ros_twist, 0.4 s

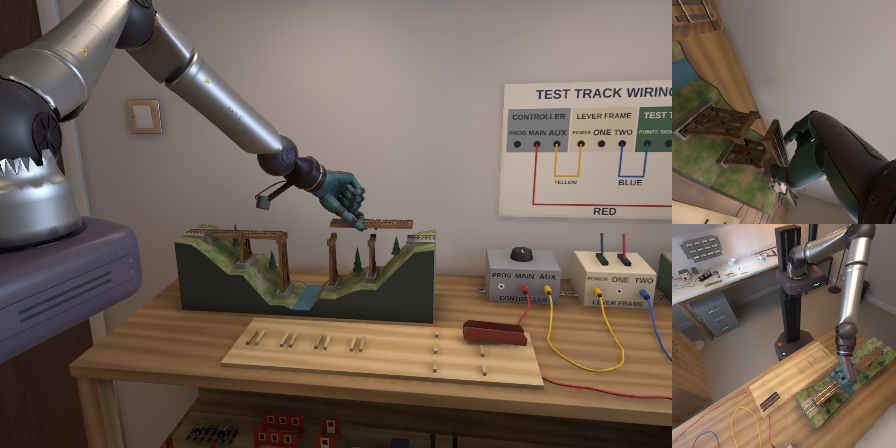R 723 -133 186, 16 -68 -71, 97 22 1, 20, tips 15 22 124, 15 68 125, 7 45 63, -10 43 56, -22 42 51. Base. Camera -330 -554 506, 88 40 -27, 40 -91 -3

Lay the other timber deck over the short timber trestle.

twist: {linear: {x: -0.001, y: -0.004, z: 0.000}, angular: {x: 0.00, y: 0.00, z: 0.00}}
gripper: {position: 0.004}
thumb: {thumb_x: 0.000, thumb_y: 0.000, thumb_z: 0.000}
index: {index_x: 0.000, index_y: 0.000, index_z: 0.000}
middle: {middle_x: 0.000, middle_y: 0.000, middle_z: 0.000}
ring: {ring_x: 0.000, ring_y: 0.000, ring_z: 0.000}
little: {little_x: 0.000, little_y: 0.000, little_z: 0.000}
cmd_vel: {linear: {x: 0.000, y: 0.000}, angular: {z: 0.000}}
